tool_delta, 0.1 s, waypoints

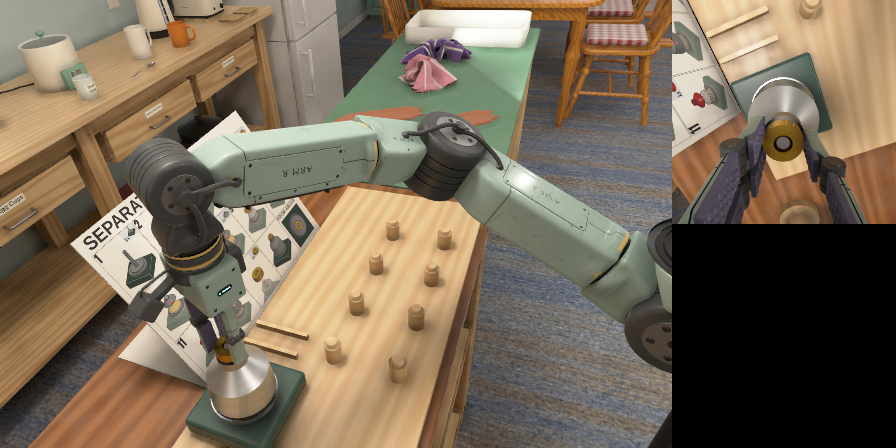R -186 486 402, 0 100 0, 72 0 -69, 34. Base. Camera 648, -6 61 79, 100 9 0

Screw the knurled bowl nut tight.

R500500500500500556486 B500500500
